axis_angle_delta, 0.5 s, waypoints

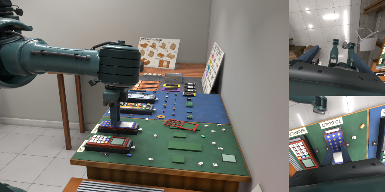R 314 -356 42, 0 0 -100, 95 32 0, 26. L 313 162 269, 0 0 -100, 0 -100 0, 110. Base. Camera -349 -828 428, 83 44 -34, 47 -88 0

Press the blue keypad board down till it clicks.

right position: 0.0 0.0 -0.6; gripper: 2.3
base: 0.0 0.0 0.0
